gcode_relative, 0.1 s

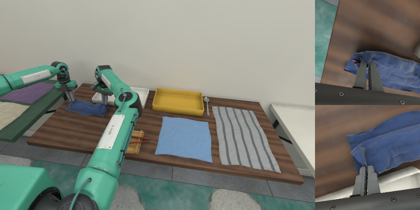R 756 -51 56, -10 11 -99, 20 98 9, 3. L 763 169 53, -11 -11 -99, 17 -98 9, 6. Base. Camera -41 -431 698, 78 4 -62, 8 -100 4

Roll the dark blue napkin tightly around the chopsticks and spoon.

T1 G91 G1 X-4.5 Y1.4 Z2.7 A0.8 B0.2 C-4.3 S6.6
T2 G91 G1 X-3.3 Y0.7 Z3.1 A-0.7 B0.3 C3.5 S6.7
